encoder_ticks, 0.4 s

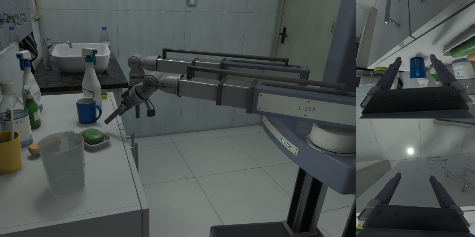R joints 23 97 137 0 -90 -23, 636 -414 824, 0 0 -100, 0 100 0, 80. L joints -28 77 115 1 -44 -1, 722 -190 896, 63 -34 -70, 48 88 0, 80. Torso joints 573. Camera 612 869 1350, -12 -91 -40, -99 12 3
2305,97,137,2048,1024,1791,80,1730,77,115,2058,1543,2032,80,573

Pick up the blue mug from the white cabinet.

2305,97,137,2048,1024,1791,80,1730,104,142,2060,1528,2033,30,573
